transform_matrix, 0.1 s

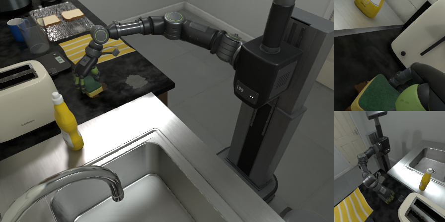R 570 -437 926, 0 0 -100, 98 21 0, 52, tips 17 14 113, 25 83 113, 6 81 114, -11 78 111, -28 78 98. Camera 804 446 1629, -41 -58 -71, -81 58 0
matrix: -0.206 0.979 0.000 0.570 0.979 0.206 0.001 -0.437 0.001 0.000 -1.000 0.926; gripper: 0.052; thumb: 0.017 0.014 0.113; index: 0.025 0.083 0.113; middle: 0.006 0.081 0.114; ring: -0.011 0.078 0.111; little: -0.028 0.078 0.098

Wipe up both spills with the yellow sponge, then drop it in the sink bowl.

matrix: -0.197 0.980 -0.001 0.573 0.980 0.197 0.002 -0.412 0.002 0.000 -1.000 0.955; gripper: 0.037; thumb: 0.017 0.019 0.113; index: 0.024 0.081 0.113; middle: 0.006 0.080 0.114; ring: -0.011 0.077 0.111
